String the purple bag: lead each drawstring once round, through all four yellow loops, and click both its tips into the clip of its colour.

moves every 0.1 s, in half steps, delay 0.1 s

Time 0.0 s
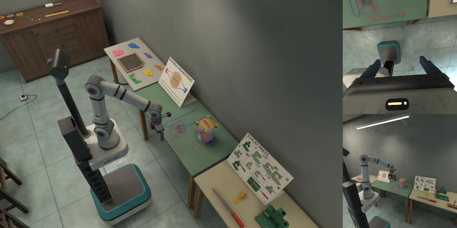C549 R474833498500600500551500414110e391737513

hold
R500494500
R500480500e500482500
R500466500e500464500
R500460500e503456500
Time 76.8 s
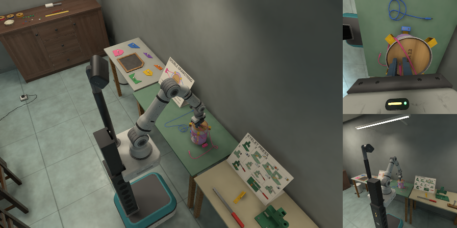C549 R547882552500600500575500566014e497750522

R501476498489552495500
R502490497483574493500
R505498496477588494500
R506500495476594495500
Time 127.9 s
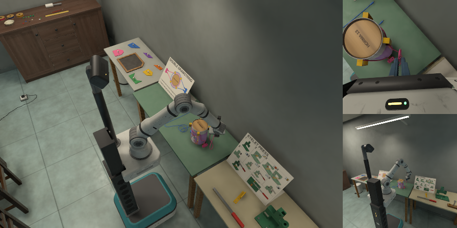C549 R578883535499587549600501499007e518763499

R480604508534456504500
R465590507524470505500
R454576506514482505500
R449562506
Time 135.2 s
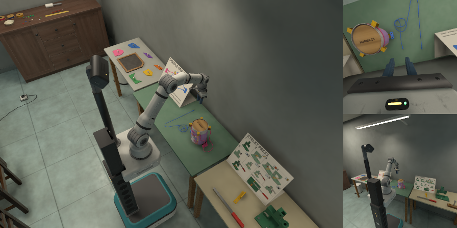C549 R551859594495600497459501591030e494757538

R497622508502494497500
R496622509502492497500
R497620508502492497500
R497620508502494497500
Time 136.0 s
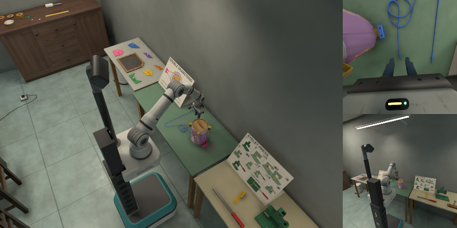C549 R550908598499600499450500587030e506782553

R499570502
R500534500
hold
R500498500
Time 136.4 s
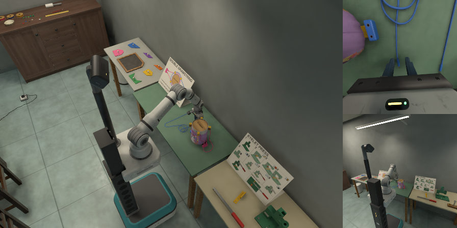C549 R550923598500600499449500586030e509792556

hold
R499510494500500500485
R494526484
R492530480501498498500
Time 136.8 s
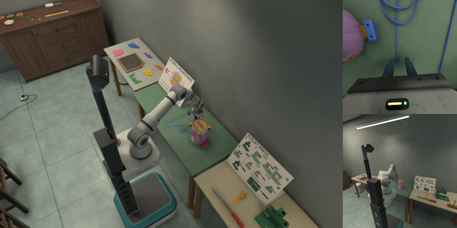C549 R550924598500600500449500586028e509793556

R495518487
hold
hold
hold
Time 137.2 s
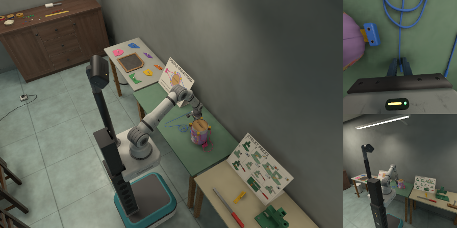C549 R549928595501600500448500586015e510794556

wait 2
R500500500
R500502500
R500506500
R500506500
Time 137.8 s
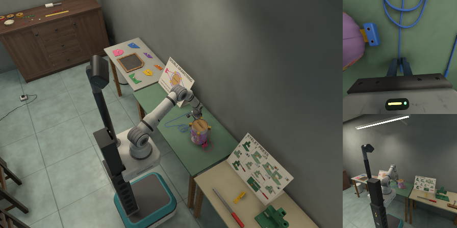C549 R549928595501600500448500586015e510794556

R500506500
R500504500
R500504500
R500506500
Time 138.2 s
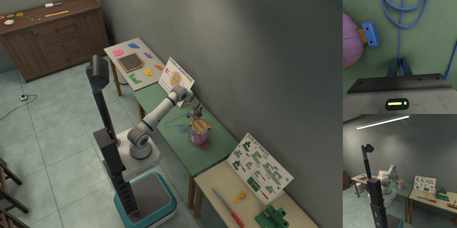C549 R549929595501600500448500586015e510795556

R500500500
hold
hold
hold
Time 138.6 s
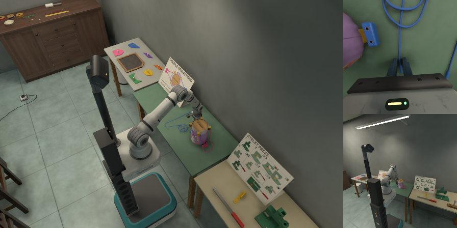C549 R549929595501600500448500586015e510795556

hold
hold
R500500500500500503500
R502500501500502503485
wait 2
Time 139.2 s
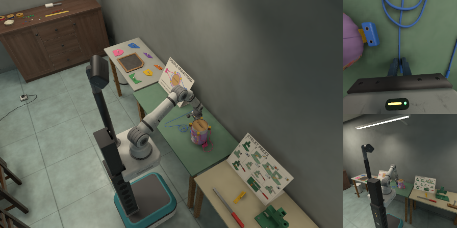C549 R549929595499600500449499586007e511795556

hold
hold
hold
R504466505
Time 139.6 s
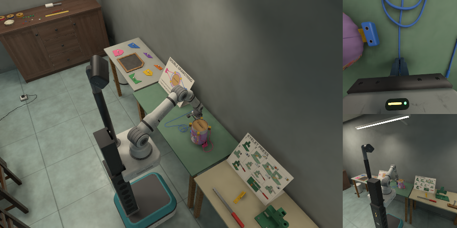C549 R549929595499600500449499586003e511796556

R506432512
R508410513
R506414512
R508416513
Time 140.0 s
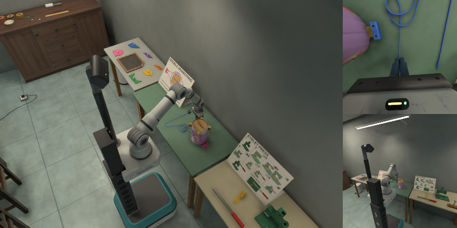C549 R551916598500600501449499586003e508788555

R508416513
R508416513
R508414513
R504412508500510500500
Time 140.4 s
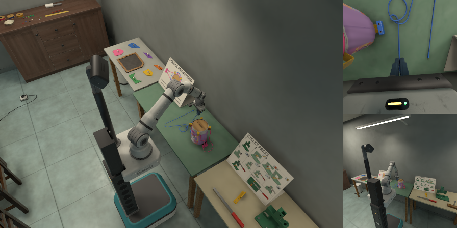C549 R552899600500600501449499586003e504779551

R500410500500524500500
R492422487500540500500
R487440476499552502500
R485460470499558502500
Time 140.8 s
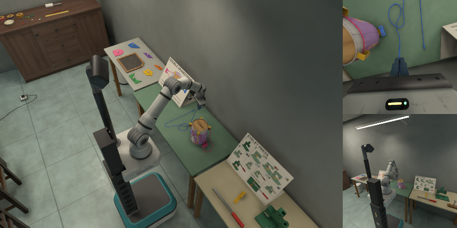C549 R552882600500600501467499595003e500769547

R483470468500560500500
R480480466500560500500
R478484465499558502500
R479488463499560502500
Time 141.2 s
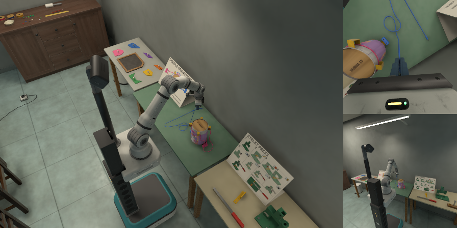C549 R548877593500600501510499600003e496761542

R481490465500562500500
R482492463500560500500
R485492462499560502500
R489494460499560502500
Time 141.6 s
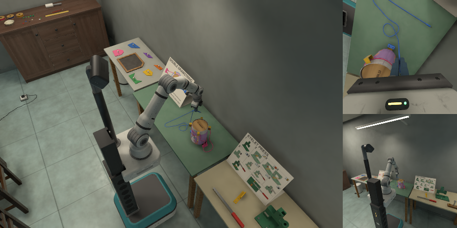C549 R544875585500600501550500587003e493756537

R493494458499558502500
R496494458500558500500
R500496456500558500500
R504500453500560500500
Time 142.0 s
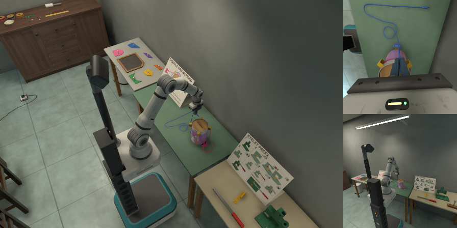C549 R543873577500600501581500558003e492752532

R509500450499560502500
R518502447499558502500
R523504443499558502500
R529506442497558500500
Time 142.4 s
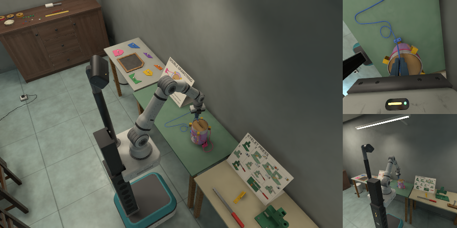C549 R546874566499600500598501520003e492750527

R533508440497558500500
R531510439497558505500
R528508439499558509500
R526508442498558513500
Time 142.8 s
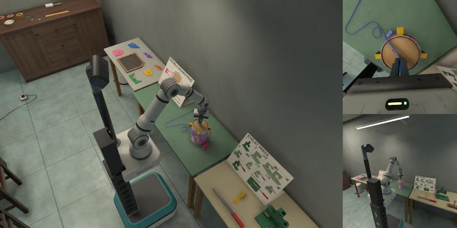C549 R552876554496600499598503478003e497750522

R522508445498556516500
R519508445499556519500
R517508446502554521500
R515506444505554523500
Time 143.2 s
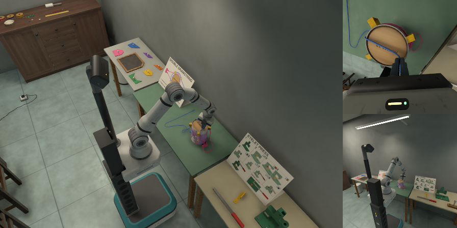C549 R557877543485599502580514441003e503753516

R514506446508554523500
R514508446511552523500
R514508446514552522500
R513508450518552520500
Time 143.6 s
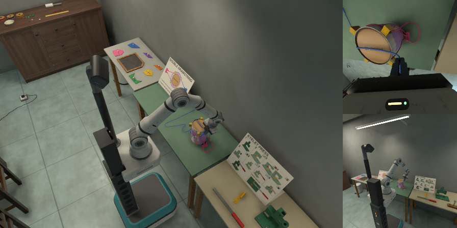C549 R560879532472595517549529418003e511757508

R512510459521552515500
R509514480524552507500
R508518499526552501500
R507520517526552494500
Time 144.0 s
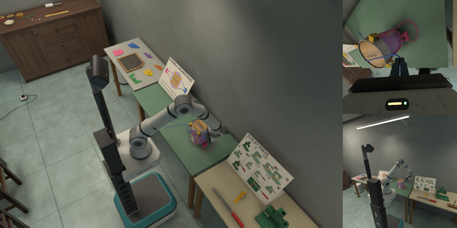C549 R562881525475587541513546412003e515760497

R505522531526552487500
R505524535524552483500
R504522532522548483500
R502514518513532489500
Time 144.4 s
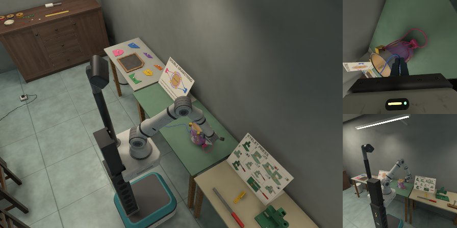C549 R563886531501579561487561422003e515759493

R500506507
hold
hold
hold
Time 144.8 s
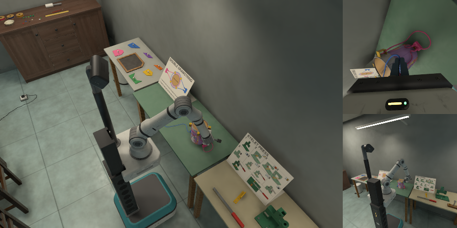C549 R563887533509577564482564425003e515759493

hold
R487500508512504494500
R475500514522508486500
R469500512525508486500
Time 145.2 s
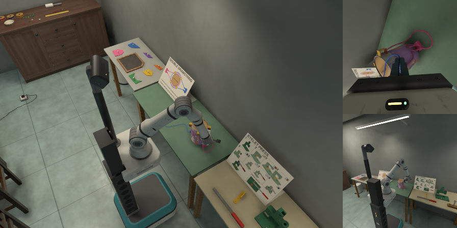C549 R562887534512573567482568429003e515760493

R471500509519504491500
R473502508512502496500
R475504507508500499500
R479506505
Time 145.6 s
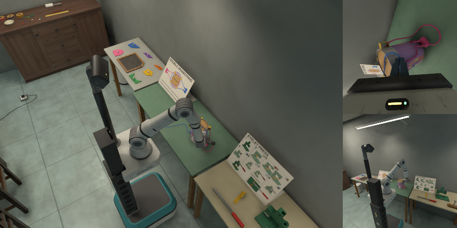C549 R556888536519564575484577438003e517761491

R485506504503498500515
R490504503500500500506
hold
hold
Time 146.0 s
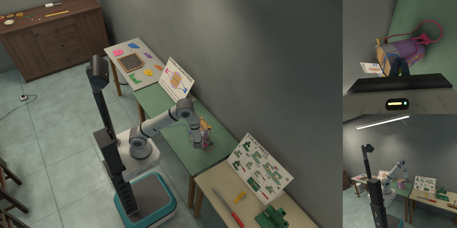C549 R553889537519563576484578439008e518762491

hold
hold
R498490486497500500500
R494482474493500503500
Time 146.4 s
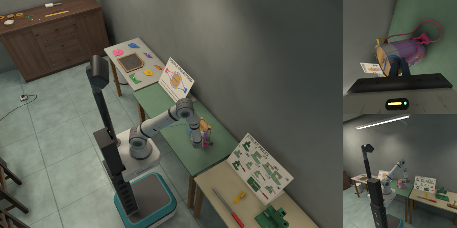C549 R553889537519563576484578439008e518762491

R493476465490500503500
R489478470490500503500
R473486486492500501500
R458496504494498501500
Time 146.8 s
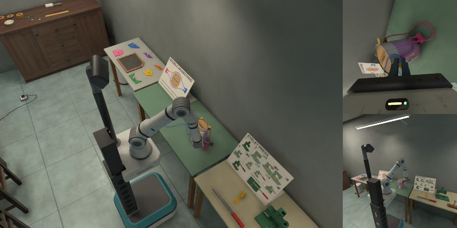C549 R552884530518568571483574435008e513757489

R466500510
hold
R500500500
hold
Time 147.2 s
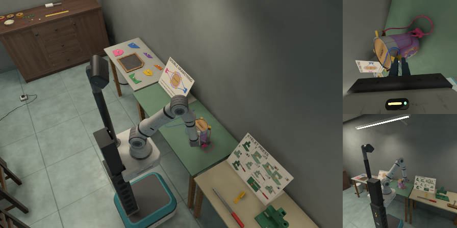C549 R546884532517569570483572433008e510754490

hold
hold
hold
R475500507498502499500
R455502512
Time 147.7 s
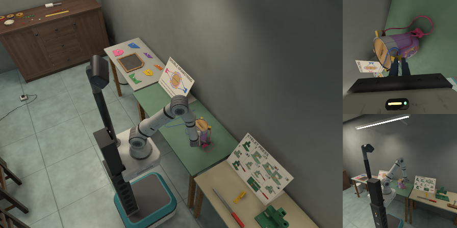C549 R546884532517569570483572433008e510754490

R463506518503500500500
R491512523508500499500
R507518525511500498500
R508518523510500497500
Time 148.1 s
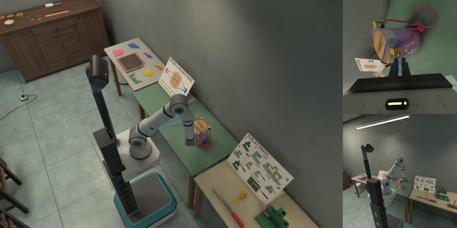C549 R540885535518567572484574435008e510755492

R506514519510500497500
R504512515
R503508510504500501500
R501502506
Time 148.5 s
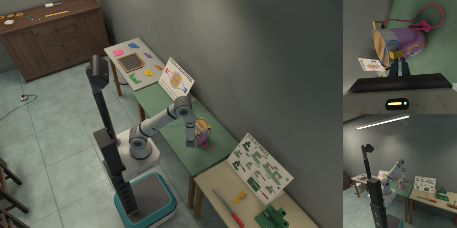C549 R542889539519563576485578439008e516760494

hold
hold
R499500502500500500492
hold
hold
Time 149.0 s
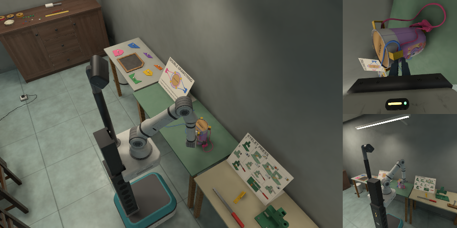C549 R542889540519562576484579440008e516761494

hold
hold
hold
hold
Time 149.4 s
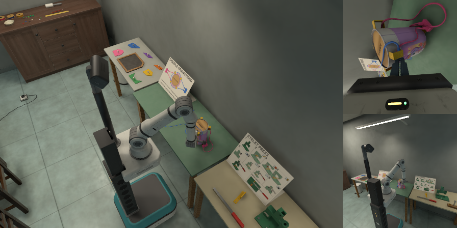C549 R542889540519562576484579440003e516761494

hold
R484498501481496506500
R466496503464492516500
R455492505455488525500
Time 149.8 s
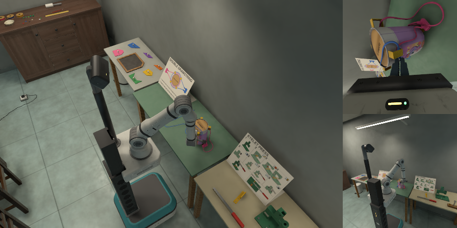C549 R540889540516568571483573434003e515759495

R458490504455486532500
R462486505457492533500
R460480511459502530500
R455468522466520520500
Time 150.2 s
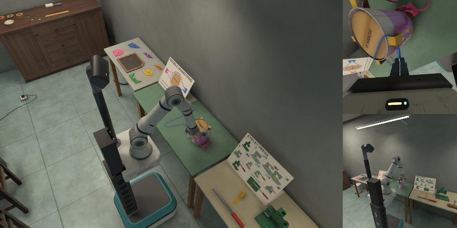C549 R531887541495588548476545414003e502749503

R456456530471538509500
R457454536476546503500
R460456536480546501500
R464458533483544503500
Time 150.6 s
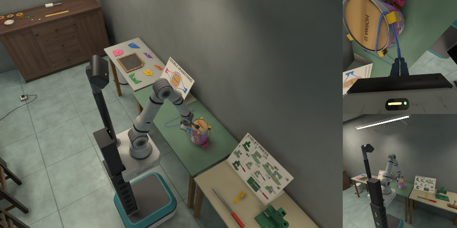C549 R522878547499595530452526416003e487741510

R468458531485542504500
R466460530485540504500
R465460532484542506500
R463456535481546506500
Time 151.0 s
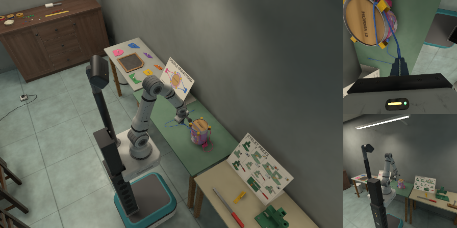C549 R515870553504598518429516431003e473735511

R459452537479548509500
R455448539479552512500
R461456534482546512500
R479474519491526506500
